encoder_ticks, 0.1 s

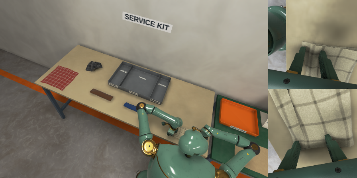R joints 125 39 -101 129 -109 98 -27, 414 -130 15, -2 0 -100, 100 -8 -2, 54. L joints 115 35 -87 134 134 -112 39, 386 110 24, 2 1 -100, 99 -12 1, 30. Torso joints 155. Base. Camera -253 277 1287, 59 18 -78, 37 -93 7
3469,2487,899,3521,810,3165,1743,54,3352,2446,1057,3577,3574,774,2493,30,155,0,0,2048

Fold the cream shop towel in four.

3466,2487,896,3520,810,3163,1742,54,3349,2447,1057,3582,3552,771,2492,30,155,0,0,2048
